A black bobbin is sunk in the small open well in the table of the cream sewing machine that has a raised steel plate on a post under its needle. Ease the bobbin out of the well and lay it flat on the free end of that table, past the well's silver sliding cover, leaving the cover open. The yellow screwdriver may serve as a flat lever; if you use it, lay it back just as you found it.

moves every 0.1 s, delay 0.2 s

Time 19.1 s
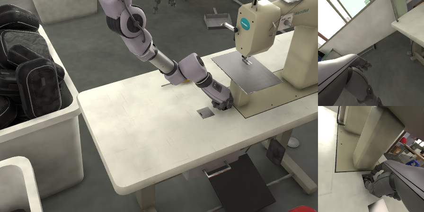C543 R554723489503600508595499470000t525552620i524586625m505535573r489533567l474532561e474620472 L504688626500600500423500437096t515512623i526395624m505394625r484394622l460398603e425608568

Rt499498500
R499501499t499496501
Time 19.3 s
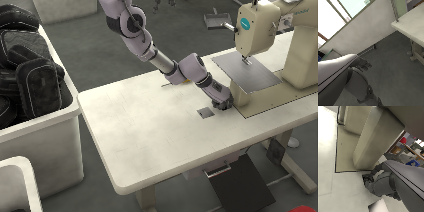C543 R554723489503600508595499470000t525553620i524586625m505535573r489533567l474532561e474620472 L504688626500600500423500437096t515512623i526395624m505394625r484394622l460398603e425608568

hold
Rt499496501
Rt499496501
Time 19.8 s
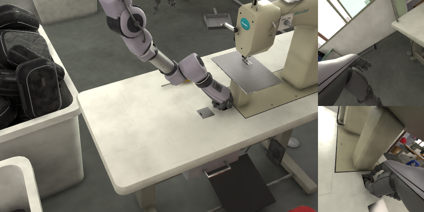C543 R554723489503600508595499470000t525552619i524586625m505535573r489533567l474532561e474620472 L504688626500600500423500437096t515512623i526395624m505394625r484394622l460398603e425608568

Rt500498501i500496500
hold
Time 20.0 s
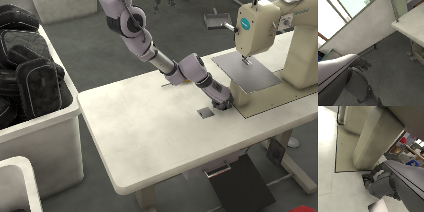C543 R554723489503600508595499470000t525552619i524586625m505535573r489533567l474532561e474620472 L504688626500600500423500437096t515512623i526395624m505394625r484394622l460398603e425608568

Rt500499502i500497501
Rt499500502i500498501
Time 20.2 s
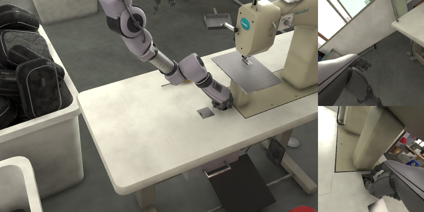C543 R554723488503600508595499470000t526552618i524585625m505535573r489533567l474532561e474620472 L504688626500600500423500437096t515512623i526395624m505394625r484394622l460398603e425608568

Rt499501501i500497500
Rt498500501i500495500
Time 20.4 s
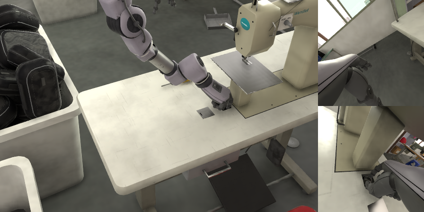C543 R554723488503600508595499470000t526552619i524582626m505535573r489533567l474532561e474620472 L504688626500600500423500437096t515512623i526395624m505394625r484394622l460398603e425608568

Rt498498501
Rt498495502i500497501
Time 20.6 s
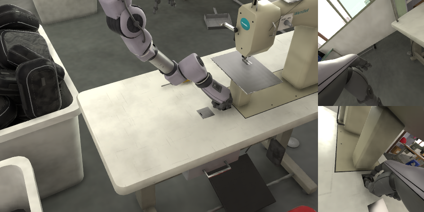C543 R554723488503600508595499470000t526554619i523580626m505535573r489533567l474532561e473620472 L504688626500600500423500437096t515512623i526395624m505394625r484394622l460398603e425608568

Rt498496501i500497500
Ri500496500
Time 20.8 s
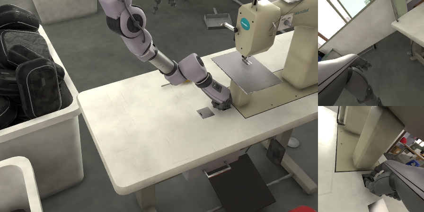C543 R554723489503600508595499470000t525553619i523578626m505535573r489533567l474532561e474620472 L504688626500600500423500437096t515512623i526395624m505394625r484394622l460398603e425608568

Rt499496500
Rt500496501i500497500
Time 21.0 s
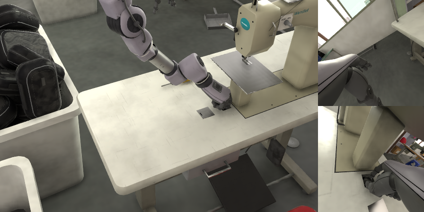C543 R554723489503600508595499470000t525553619i523577626m505535573r489533567l474532561e474620472 L504688626500600500423500437096t515512623i526395624m505394625r484394622l460398603e425608568

Rt501496501
Rt501495502
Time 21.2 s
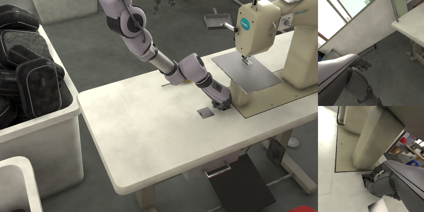C543 R554723488503600508595499470000t525552618i523576626m505535573r489533567l474532561e474620472 L504688626500600500423500437096t515512623i526395624m505394625r484394622l460398603e425608568

Rt501495503
Rt500497503
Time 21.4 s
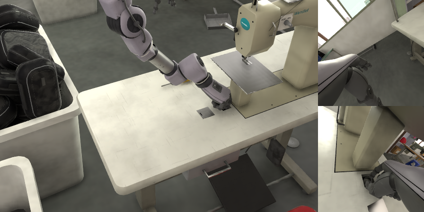C543 R554723488503600508595499470000t526552619i523575626m505535573r489533567l474532561e474620472 L504688626500600500423500437096t515512623i526395624m505394625r484394622l460398603e425608568

R499500500t499500502
R499498500t498500502
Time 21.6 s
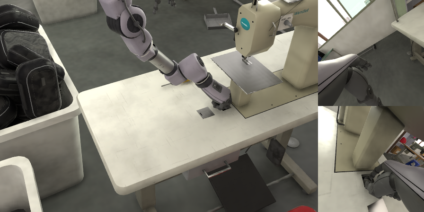C543 R554723488503600508595499470000t527551619i523575626m505535573r489533567l474532561e474620472 L504688626500600500423500437096t515512623i526395624m505394625r484394622l460398603e425608568

R500494500t497500501
R501491500t496500500
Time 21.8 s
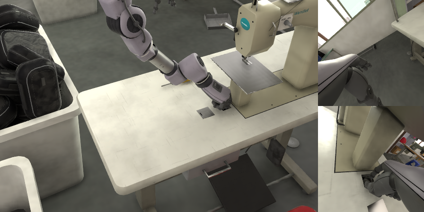C543 R554722488503600508595499470000t526551621i523575627m505535573r489533567l474532561e473620471 L504688626500600500423500437096t515512623i526395624m505394625r484394622l460398603e425608568

R500489500t497498499
R498488501
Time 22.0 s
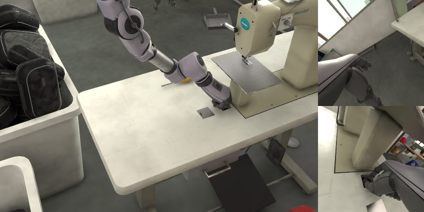C543 R554720488503600508595499470000t524550621i523575627m505535573r489533567l474532561e471621470 L504688626500600500423500437096t515512623i526395624m505394625r484394622l460398603e425608568

R495488502t501498499
R494491503t504501498i500498500
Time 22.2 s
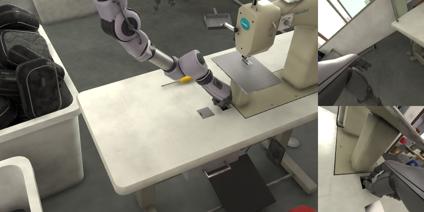C543 R553718488503600508595499470000t522549621i523575626m505535573r489533567l474532561e468621468 L504688626500600500423500437096t515512623i526395624m505394625r484394622l460398603e425608568

Rt503503499
hold
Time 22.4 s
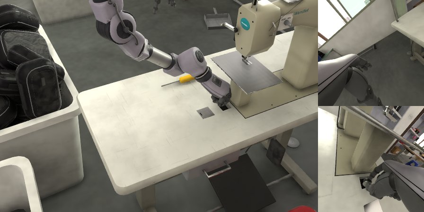C543 R552716489503600508595499470000t524549620i523574626m505535573r489533567l474532561e465622466 L504688626500600500423500437096t515512623i526395624m505394625r484394622l460398603e425608568

Rt500504500
R500499500
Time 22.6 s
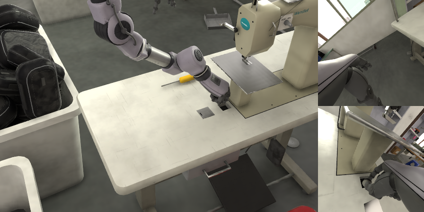C543 R552715489503600508595499470000t525550620i523574627m505535573r489533567l474532561e465622466 L504688626500600500423500437096t515512623i526395624m505394625r484394622l460398603e425608568

Rt500504499
Rt500504499
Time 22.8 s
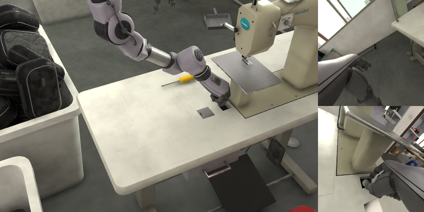C543 R552715489503600508595499470000t525551620i523575627m505535573r489533567l474532561e465622466 L504688626500600500423500437096t515512623i526395624m505394625r484394622l460398603e425608568

R494500499t500504498
R482497498t500502498
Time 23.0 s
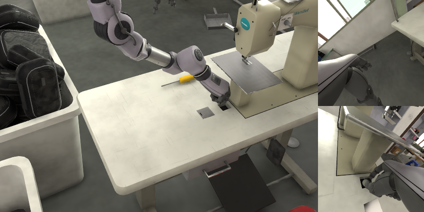C543 R552715489503600508595499470000t525552620i523575627m505535573r489533567l474532561e465622466 L504688626500600500423500437096t515512623i526395624m505394625r484394622l460398603e425608568

R469495494500501503500
R462495489501501509500
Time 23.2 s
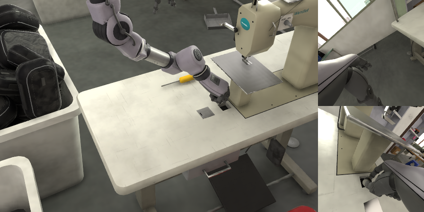C543 R549714489503600508595499470000t525553619i523576627m505535573r489533567l474532561e461623464 L504688626500600500423500437096t515512623i526395624m505394625r484394622l460398603e425608568

R462496486502501514500
R464496485503501517500
